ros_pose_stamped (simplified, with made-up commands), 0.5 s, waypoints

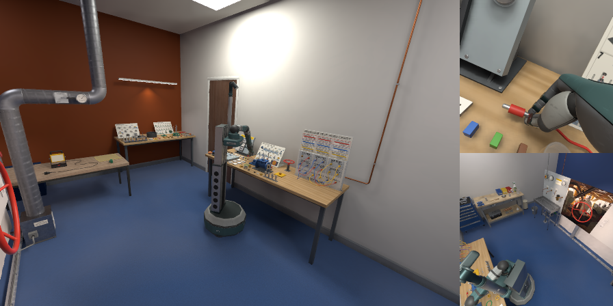R 166 680 826, -29 19 -94, 60 80 -2, 0, tips 16 36 125, 17 52 126, 6 44 67. Base. Camera 597 -2177 1711, -25 93 -28, 96 27 5
pose: {position: {x: 0.1658, y: 0.6797, z: 0.8264}, orientation: {x: -0.311, y: -0.934, z: -0.047, w: 0.170}}
gripper: {position: 0.0000}
thumb: {thumb_x: 0.0157, thumb_y: 0.0360, thumb_z: 0.1249}
index: {index_x: 0.0166, index_y: 0.0519, index_z: 0.1258}
middle: {middle_x: 0.0061, middle_y: 0.0439, middle_z: 0.0666}
base: {forward: 0.0000, left: 0.0000, turn_left: 0.000}

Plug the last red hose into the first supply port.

pose: {position: {x: 0.1656, y: 0.6791, z: 0.8323}, orientation: {x: -0.311, y: -0.934, z: -0.046, w: 0.170}}
thumb: {thumb_x: 0.0156, thumb_y: 0.0468, thumb_z: 0.1215}
index: {index_x: 0.0185, index_y: 0.0416, index_z: 0.1226}
middle: {middle_x: 0.0060, middle_y: 0.0439, middle_z: 0.0659}
